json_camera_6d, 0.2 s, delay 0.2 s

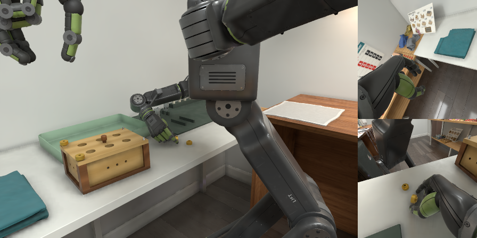R -17 81 1091, 68 65 33, 16 31 -94, 22, tips 15 22 124, 15 74 126, 7 44 69, -10 42 62, -22 40 56. L -163 -83 321, 2 95 31, 99 -6 10, 34, tips 15 -22 124, 23 -71 125, 7 -71 125, -10 -41 66, -21 -39 60. Base. Camera 1192, -3 -95 -31
{"right": {"position": [-0.017, 0.081, 1.091], "rotation": [0.717, -0.689, -0.109, 0.159, 0.313, -0.936], "gripper": 0.022, "thumb": [0.015, 0.022, 0.124], "index": [0.015, 0.074, 0.126], "middle": [0.007, 0.044, 0.069], "ring": [-0.010, 0.042, 0.062], "little": [-0.022, 0.040, 0.056]}, "left": {"position": [-0.163, -0.083, 0.321], "rotation": [-0.116, -0.309, 0.944, 0.993, -0.057, 0.103], "gripper": 0.034, "thumb": [0.015, -0.022, 0.124], "index": [0.023, -0.071, 0.125], "middle": [0.007, -0.071, 0.125], "ring": [-0.010, -0.041, 0.066], "little": [-0.021, -0.039, 0.060]}, "base": [0.000, 0.000, 0.000]}

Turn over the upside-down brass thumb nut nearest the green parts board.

{"right": {"position": [-0.016, 0.081, 1.091], "rotation": [0.796, -0.601, -0.067, 0.154, 0.308, -0.939], "gripper": 0.021, "thumb": [0.015, 0.021, 0.124], "index": [0.015, 0.072, 0.125], "middle": [0.007, 0.043, 0.073], "ring": [-0.010, 0.042, 0.064], "little": [-0.022, 0.040, 0.058]}, "left": {"position": [-0.163, -0.084, 0.321], "rotation": [-0.116, -0.308, 0.944, 0.993, -0.056, 0.104], "gripper": 0.034, "thumb": [0.015, -0.022, 0.124], "index": [0.023, -0.071, 0.125], "middle": [0.007, -0.071, 0.125], "ring": [-0.010, -0.041, 0.065], "little": [-0.021, -0.039, 0.060]}, "base": [0.000, 0.000, 0.000]}
